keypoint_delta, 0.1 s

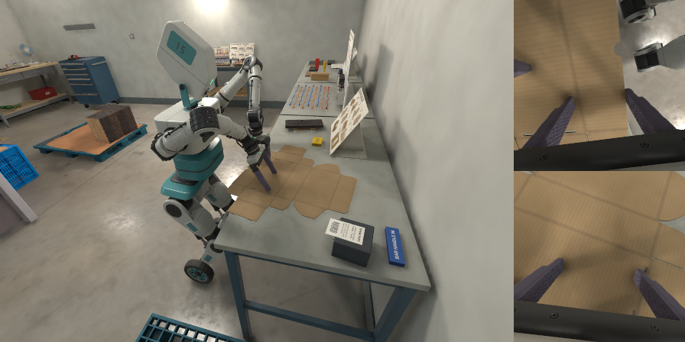R 27 681 914, 44 89 -12, -26 0 -96, 128. L -22 686 1097, 7 100 -3, -88 8 47, 91. Base. Camera 699, -4 57 82, 100 6 0

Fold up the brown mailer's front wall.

R500518497492504503494503503 L507499497504500497496500501 B500500500
